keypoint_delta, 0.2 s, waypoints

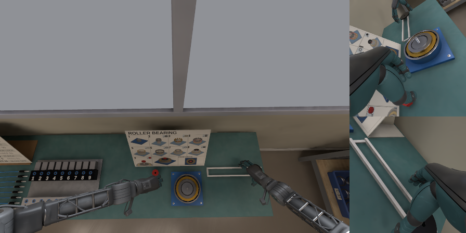R 413 959 15, 0 100 -1, -45 1 90, 96, tips 15 -15 122, 21 107 123, 4 109 124, -12 109 120. L -111 889 -40, 0 100 1, -95 0 -30, 30, tips 15 -24 124, 21 -70 126, 4 -69 125, -13 -70 122. Base. Head 0 69. Camera 1000, 0 93 36, 100 0 0

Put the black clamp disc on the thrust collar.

R550509512483500494513500506t500500500i500500501m500501500r500500500 L500500500504500502496500499t500500500i500500500m500500500r500500500 B500500500
